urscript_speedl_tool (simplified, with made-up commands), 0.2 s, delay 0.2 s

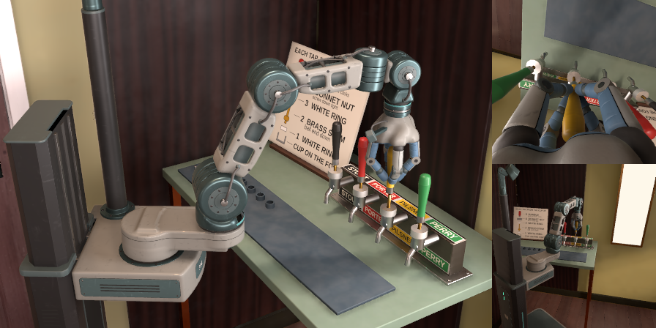R 326 791 1442, 0 100 0, 0 0 100, 11, tips 0 -15 156, 15 0 156, 0 15 156, -15 0 156. Base. Camera 1011, -1 46 89, 100 2 0

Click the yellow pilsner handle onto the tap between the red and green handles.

speedl(in_tool([0.000, -0.001, 0.021, 0.00, 0.00, 0.00]), a=5)
rq_move(255)
set_thumb([0.000, 0.000, 0.000])
set_index([0.000, 0.000, 0.000])
set_middle([0.000, 0.000, 0.000])
set_ring([0.000, 0.000, 0.000])
set_base([0.000, 0.000, 0.00])
